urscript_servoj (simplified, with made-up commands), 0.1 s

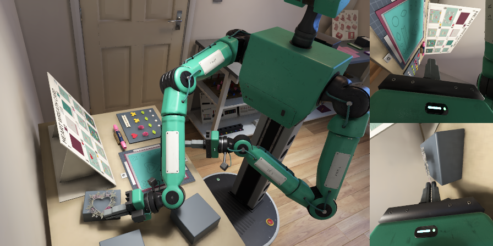R joints 87 -6 -137 56 -137 76 -143, 816 -82 912, 77 -54 -34, -28 19 -94, 4. L joints 14 17 -58 123 -2 -40 120, 444 -122 971, 61 -76 -21, 23 -8 97, 0. Torso joints 691. Base. Camera 1045 343 1666, -61 -50 -62, -71 69 14
right: servoj([1.5157, -0.1078, -2.3993, 0.9778, -2.3968, 1.3253, -2.4885])
right: rq_move(246)
left: servoj([0.2404, 0.2937, -1.0120, 2.1552, -0.0346, -0.6950, 2.0976])
left: rq_move(255)
set_torso([0.691])
set_base([0.000, 0.000, 0.0000])

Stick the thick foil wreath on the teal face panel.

right: servoj([1.5511, -0.0898, -2.3798, 1.0191, -2.3713, 1.3260, -2.5004])
right: rq_move(255)
left: servoj([0.2405, 0.2935, -1.0122, 2.1568, -0.0348, -0.6965, 2.0975])
left: rq_move(254)
set_base([0.000, 0.000, -0.0003])
